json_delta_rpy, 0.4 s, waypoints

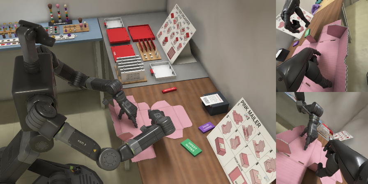R 532 -109 905, 0 34 -94, -2 94 34, 29, tips 16 17 107, 16 77 108, 6 44 75, -10 40 67, -21 39 60. L 434 17 813, 1 0 -100, -64 76 -1, 71, tips 15 12 122, 15 -104 124, 6 -44 74, -10 -40 66, -21 -39 60. Base. Camera 180 -1197 2088, 19 74 -65, 97 -24 1

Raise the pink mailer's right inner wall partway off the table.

{"right": {"position": {"x": 0.3, "y": -0.1, "z": -0.2}, "thumb": {"thumb_x": 0.0, "thumb_y": -0.7, "thumb_z": 0.9}, "index": {"index_x": -0.5, "index_y": 0.6, "index_z": 1.5}, "middle": {"middle_x": 0.0, "middle_y": 0.1, "middle_z": 0.2}, "ring": {"ring_x": -0.1, "ring_y": 0.2, "ring_z": 0.3}, "little": {"little_x": -0.2, "little_y": 0.0, "little_z": -0.7}}, "left": {"position": {"x": -1.3, "y": 0.5, "z": -6.1}, "rotation": {"roll": 0.1, "pitch": 0.2, "yaw": 0.0}, "grip": 0.55, "thumb": {"thumb_x": 1.1, "thumb_y": -3.7, "thumb_z": 0.4}, "index": {"index_x": 1.9, "index_y": 13.0, "index_z": 3.3}, "middle": {"middle_x": 0.0, "middle_y": 0.0, "middle_z": -0.1}, "ring": {"ring_x": -0.1, "ring_y": -0.1, "ring_z": -0.1}, "little": {"little_x": 0.4, "little_y": 0.1, "little_z": -0.1}}}
